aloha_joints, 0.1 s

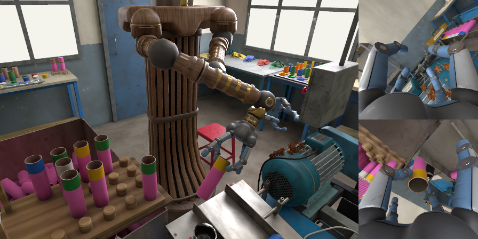R joints 16 98 -116 86 80 -101 64, 741 -187 1038, 8 -65 -76, 100 9 3, 46, tips 0 -33 178, 121 0 175, 0 33 178, -116 0 177. L joints -43 83 137 134 28 -116 -29, 644 246 1085, 97 -26 0, -26 -97 0, 79, tips 0 50 179, 49 0 179, 0 -49 179, -49 0 179. Torso joints 399. Base. Camera 1321 -666 1598, -80 40 -45, 44 90 1
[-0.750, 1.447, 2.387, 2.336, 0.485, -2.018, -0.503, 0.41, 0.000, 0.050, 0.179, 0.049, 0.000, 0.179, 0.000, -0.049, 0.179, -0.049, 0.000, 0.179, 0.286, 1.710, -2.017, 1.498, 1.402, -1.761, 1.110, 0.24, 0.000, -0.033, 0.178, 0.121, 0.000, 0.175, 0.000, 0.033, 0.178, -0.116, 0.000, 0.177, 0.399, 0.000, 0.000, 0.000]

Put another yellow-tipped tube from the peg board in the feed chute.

[-0.749, 1.446, 2.388, 2.336, 0.487, -2.020, -0.503, 0.40, 0.000, 0.050, 0.179, 0.050, 0.000, 0.179, 0.000, -0.049, 0.179, -0.049, 0.000, 0.179, 0.217, 1.679, -2.044, 1.418, 1.352, -1.749, 1.031, 0.16, 0.000, -0.025, 0.175, 0.120, 0.000, 0.176, 0.000, 0.022, 0.174, -0.116, 0.000, 0.176, 0.399, 0.000, 0.000, 0.000]
